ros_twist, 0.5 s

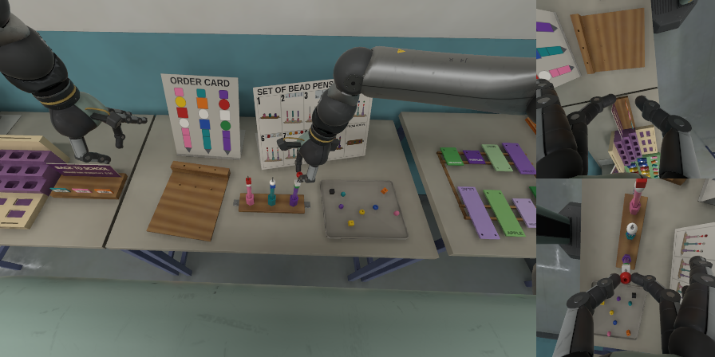R 481 -75 208, -6 19 -98, 97 23 -1, 13, tips 0 -16 145, 23 91 138, 0 15 146, -23 90 138. L 447 377 334, 0 -1 -100, -95 30 0, 27, tips 0 23 144, 23 -100 131, 0 -22 146, -23 -102 129. Base. Head 2 59. Camera 124 4 763, 52 2 -86, 4 -100 0

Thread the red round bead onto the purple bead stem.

right_twist: {linear: {x: 0.000, y: 0.001, z: -0.032}, angular: {x: 0.00, y: 0.00, z: 0.00}}
right_gripper: {position: 0.000}
right_thumb: {thumb_x: 0.000, thumb_y: 0.000, thumb_z: 0.000}
right_index: {index_x: 0.000, index_y: 0.000, index_z: 0.000}
right_middle: {middle_x: 0.000, middle_y: 0.000, middle_z: 0.000}
right_ring: {ring_x: 0.000, ring_y: 0.000, ring_z: 0.000}
left_twist: {linear: {x: 0.000, y: 0.000, z: 0.000}, angular: {x: 0.00, y: 0.00, z: 0.00}}
left_gripper: {position: 0.027}
left_thumb: {thumb_x: 0.000, thumb_y: 0.000, thumb_z: 0.000}
left_index: {index_x: 0.000, index_y: 0.000, index_z: 0.000}
left_middle: {middle_x: 0.000, middle_y: 0.000, middle_z: 0.000}
left_ring: {ring_x: 0.000, ring_y: 0.000, ring_z: 0.000}
cmd_vel: {linear: {x: 0.000, y: 0.000}, angular: {z: 0.000}}
head: {pan: 0.00, tilt: 0.00}
